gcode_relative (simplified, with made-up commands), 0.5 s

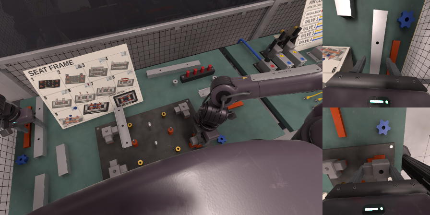R 277 -258 68, 0 0 -100, -100 1 0, 68. L 574 429 41, 0 0 -100, 0 100 0, 60. Base. Head -20 60. Camera 119 -23 707, 47 -17 -87, -34 -94 0

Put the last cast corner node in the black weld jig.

T1 G91 G1 X-0.3 Y0.1 Z-12.5 A0.0 B0.0 C0.0 S58.6
